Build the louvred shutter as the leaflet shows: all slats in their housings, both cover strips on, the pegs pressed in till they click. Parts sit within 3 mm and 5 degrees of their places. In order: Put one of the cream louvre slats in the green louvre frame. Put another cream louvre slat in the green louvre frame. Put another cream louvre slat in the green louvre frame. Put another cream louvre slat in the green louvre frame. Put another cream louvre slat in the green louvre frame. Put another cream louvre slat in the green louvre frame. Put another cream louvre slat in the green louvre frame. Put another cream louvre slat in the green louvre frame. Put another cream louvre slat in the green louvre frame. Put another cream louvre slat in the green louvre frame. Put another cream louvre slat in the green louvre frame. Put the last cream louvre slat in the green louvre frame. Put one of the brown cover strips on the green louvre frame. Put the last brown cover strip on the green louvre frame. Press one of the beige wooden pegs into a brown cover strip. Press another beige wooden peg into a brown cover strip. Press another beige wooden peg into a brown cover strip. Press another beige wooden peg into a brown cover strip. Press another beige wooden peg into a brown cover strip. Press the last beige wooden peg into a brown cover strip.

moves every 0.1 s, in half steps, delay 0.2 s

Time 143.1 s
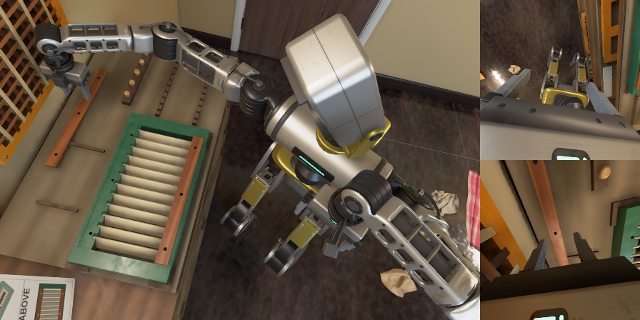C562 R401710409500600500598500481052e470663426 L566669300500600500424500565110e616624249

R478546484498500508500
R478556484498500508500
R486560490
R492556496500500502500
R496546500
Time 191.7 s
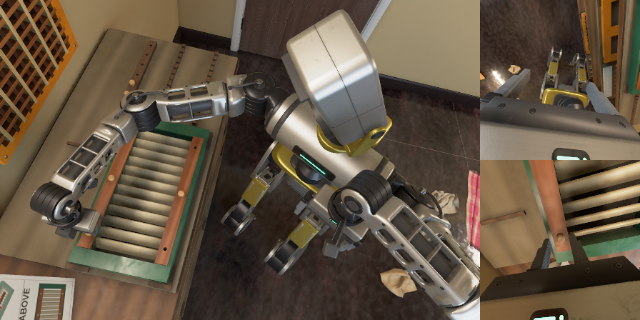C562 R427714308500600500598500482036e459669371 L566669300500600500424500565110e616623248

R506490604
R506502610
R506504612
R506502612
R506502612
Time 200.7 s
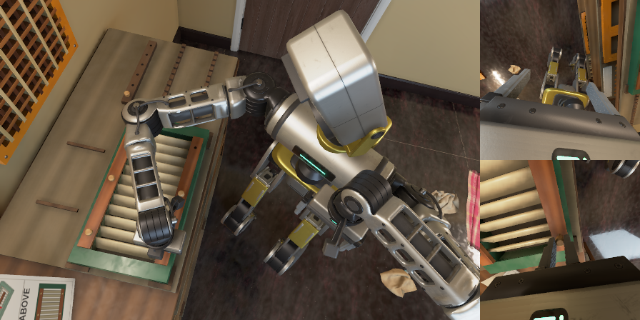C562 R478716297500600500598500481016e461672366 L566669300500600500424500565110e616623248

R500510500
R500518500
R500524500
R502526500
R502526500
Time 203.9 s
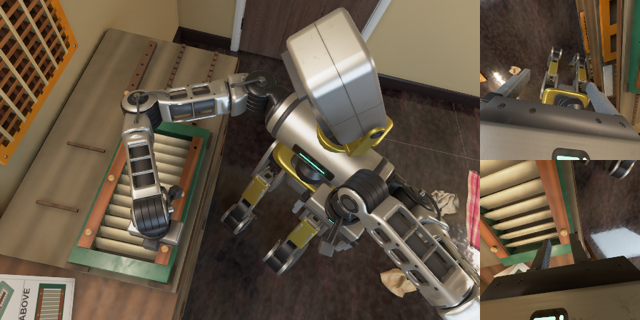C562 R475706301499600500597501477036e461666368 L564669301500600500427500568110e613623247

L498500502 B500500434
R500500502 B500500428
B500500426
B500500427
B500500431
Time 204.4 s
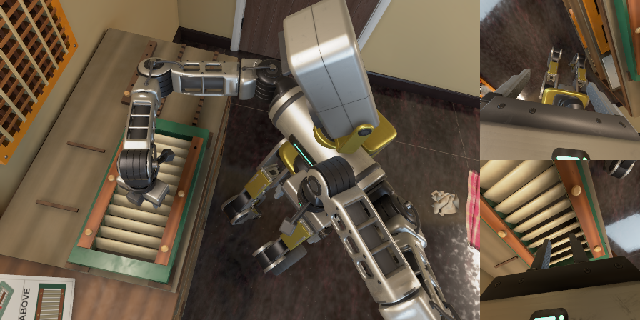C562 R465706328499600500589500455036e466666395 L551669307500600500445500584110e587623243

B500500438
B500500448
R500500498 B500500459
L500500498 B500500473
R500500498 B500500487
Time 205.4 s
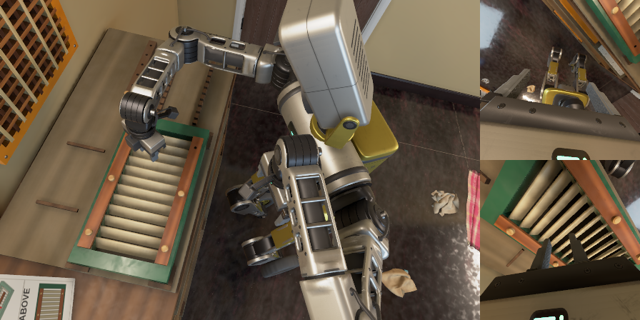C562 R461706360500600500574500433036e482666427 L539669317500600500469500595110e554623247

hold
R492502520500494500500
R482504542500488500500
R470504564500482500500
R464506578500478500500
R460506586500476500500
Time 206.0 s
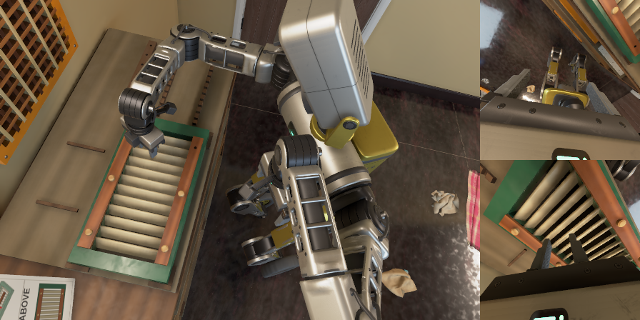C562 R459706364499600500577501436036e483666431 L539669317500600500469500595110e554623247

R458508590500476500500
R458508592500474500500
R458508592500474500500
R458506592500474500500
R458506590500474500500
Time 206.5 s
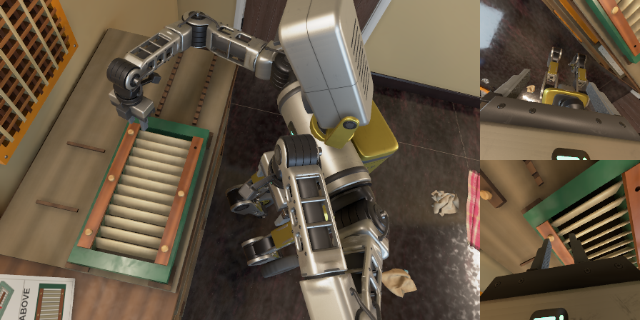C562 R449708387500600500589500455036e490666445 L539669317500600500469500595110e554623247

R458508590502476500500
R458512590502478500500
R462516584500482500500
R466520574500488500500
R476518556
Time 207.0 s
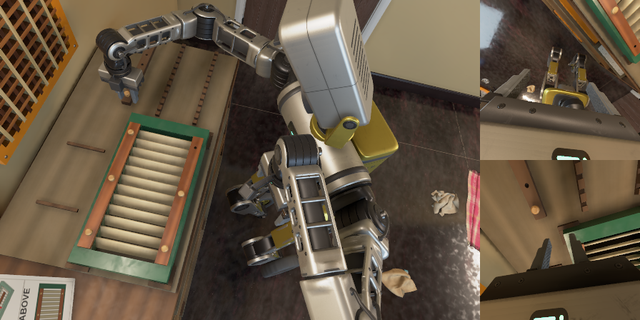C562 R437710412500600500597500476036e495666453 L539669317500600500469500595110e554623247

R484514536
R492506516
hold
hold
R500500500
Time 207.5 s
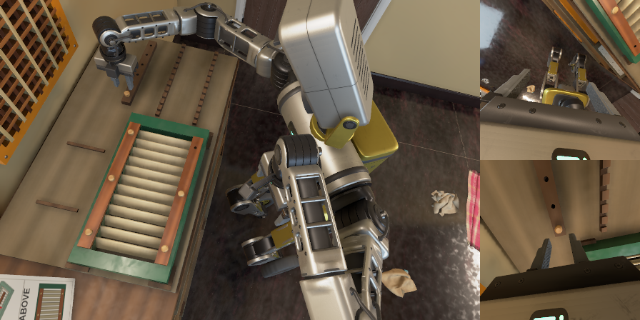C562 R432714425500600500598500481036e497667455 L539669317500600500469500595110e554623247

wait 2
R500522504
R500546510
R500554510
R500546504
R500530502
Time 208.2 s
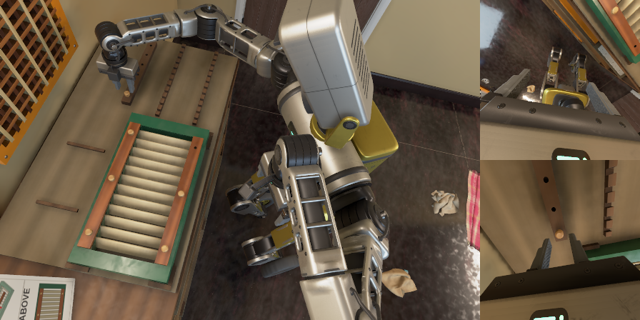C562 R432720426500600500598500481036e497668455 L539669317500600500469500595110e554623247

R500514500
R500504500
hold
R500500500500500500464
hold
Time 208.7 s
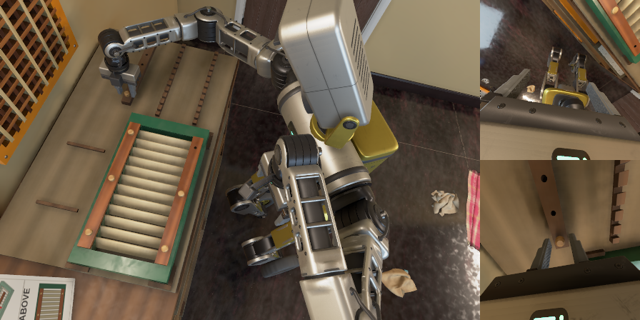C562 R432726427500600500598500481036e498670455 L539669317500600500469500595110e554623247

hold
hold
R500496500
R500478500
R502454498
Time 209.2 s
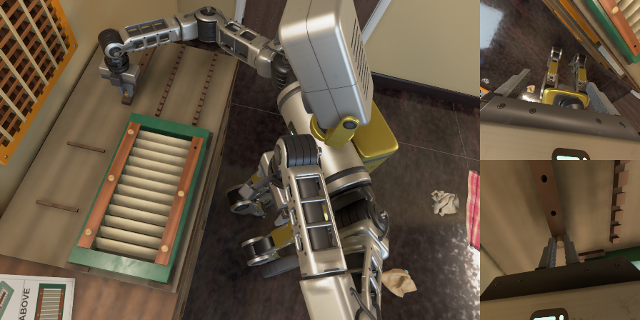C562 R432726427500600500598500481016e498670455 L539669317500600500469500595110e554623247

R504434496
R512424492
R532436474
R556456456
R572478442e520488522
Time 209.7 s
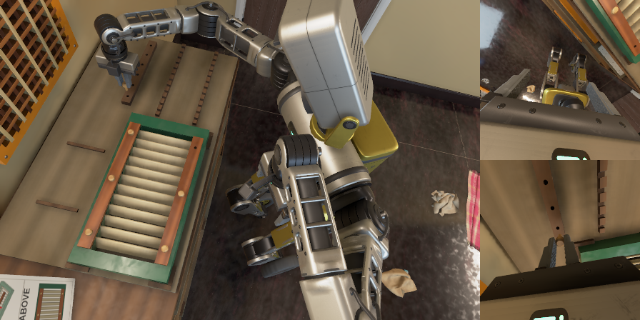C562 R434711425500600500598500481016e498667456 L539669317500600500469500595110e554623247

R578492436
R580500434
R582502434
R582502434
R582500434
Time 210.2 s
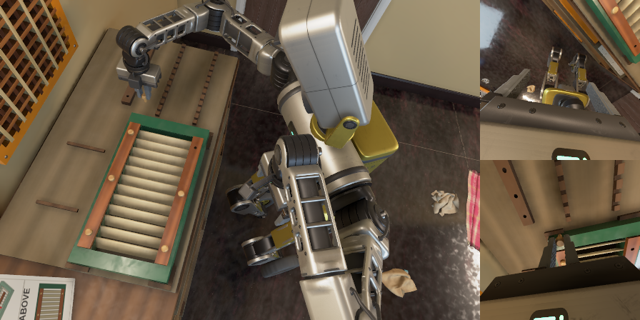C562 R453707409499600500598501481016e502664460 L539669317500600500469500595110e554623247

R582502434
R582502434
R582502434
R580502434
R576510438
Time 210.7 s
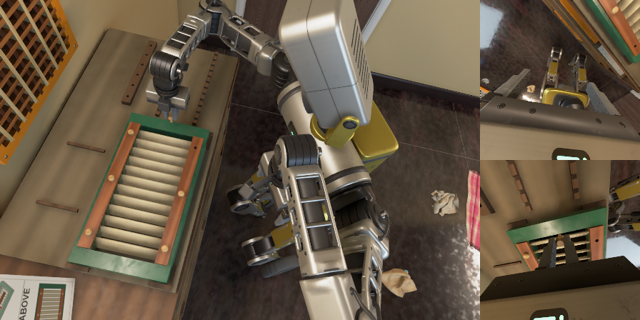C562 R475707391500600500598500481016e500665459 L539669317500600500469500595110e554623247

R566518446e470504460
R548522462
R528520478
R512514490
R504506496
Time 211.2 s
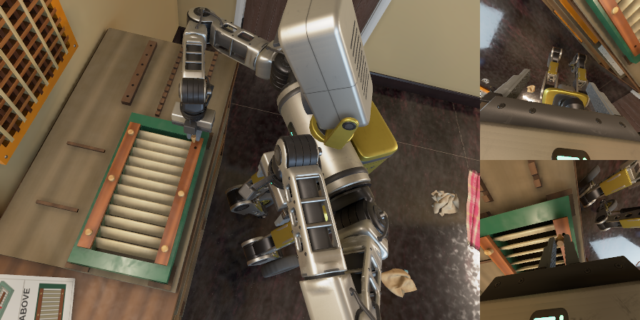C562 R492711378500600500598500481016e492667449 L539669317500600500469500595110e554624247

hold
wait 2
R498506496
R498512492
R500512494
R500510498
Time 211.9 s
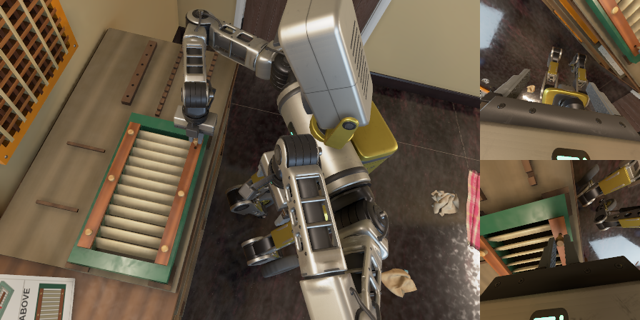C562 R493712377500600500598500481016e491668448 L539669317500600500469500595110e554624247

R500508500
R500510500
R500510500
R500510500
R500506500
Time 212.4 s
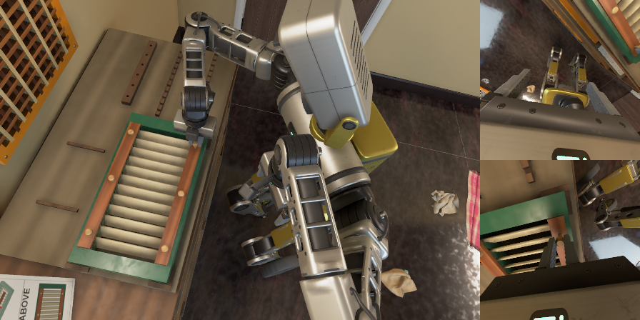C562 R493715376500600500598500481016e491670447 L539669317500600500469500595110e554624247

hold
hold
R502510500
R502520500
R500524500
R502524500
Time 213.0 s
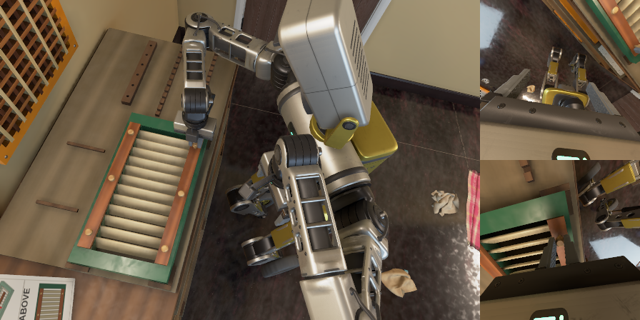C562 R493717376500600500598500481016e491670447 L539669317500600500469500595110e554624247

R502526500
R502528500
R502522500
R502518500
R502512500
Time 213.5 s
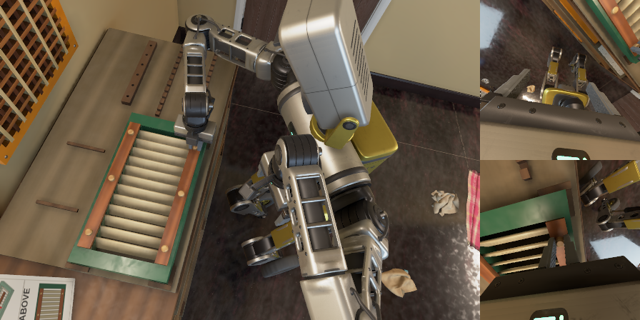C562 R492721376499600500598501481017e492672448 L539669317500600500469500595110e554624247

R502506500
R502502500
R502498500
hold
hold
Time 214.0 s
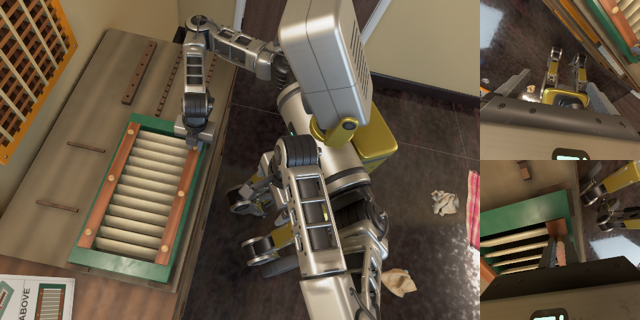C562 R492721376500600500598500481017e492672448 L539669317500600500469500595110e554624247

R502498500500498500519
R502496500
R502482500500500500500
R500464500500502500503
R500444502
R502430506500500500510
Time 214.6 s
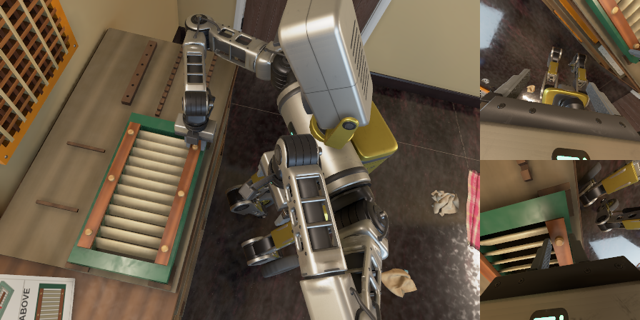C562 R493718376500600500598500481039e492672447 L539669317500600500469500595110e554624247

R506420510
R512416514500500500508e500454502
R512422514e504444508 Le500496500
R510432514500500498503e508448508
R508450512e508462506
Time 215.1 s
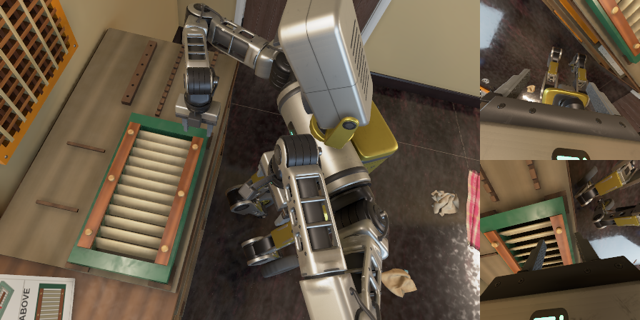C562 R495698378499600500598501481057e491663448 L539669317500600500469500595110e554623247

R506468508e506474502
R504486504
hold
R500500500
hold
